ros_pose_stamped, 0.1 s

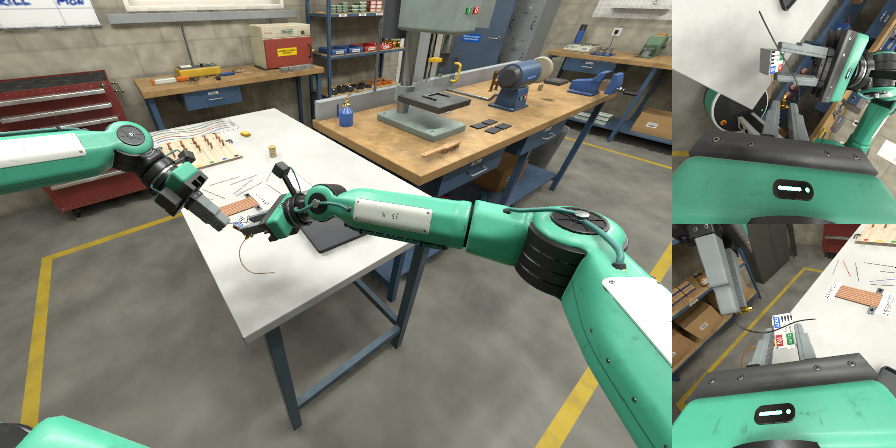R 568 335 158, 0 89 -45, 100 0 0, 30. L 514 367 201, 0 -71 -71, -2 -71 71, 13. Camera 138 25 562, 75 19 -63, 25 -97 0
right_pose: {position: {x: 0.5683, y: 0.3352, z: 0.1580}, orientation: {x: -0.604, y: -0.602, z: -0.370, w: 0.368}}
right_gripper: {position: 0.0305}
left_pose: {position: {x: 0.5140, y: 0.3667, z: 0.2006}, orientation: {x: 0.924, y: -0.008, z: 0.005, w: 0.383}}
left_gripper: {position: 0.0131}

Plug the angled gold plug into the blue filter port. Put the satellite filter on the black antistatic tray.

right_pose: {position: {x: 0.5676, y: 0.3357, z: 0.1582}, orientation: {x: -0.604, y: -0.602, z: -0.371, w: 0.368}}
right_gripper: {position: 0.0000}
left_pose: {position: {x: 0.5149, y: 0.3556, z: 0.2002}, orientation: {x: 0.910, y: 0.000, z: 0.000, w: 0.414}}
left_gripper: {position: 0.0000}
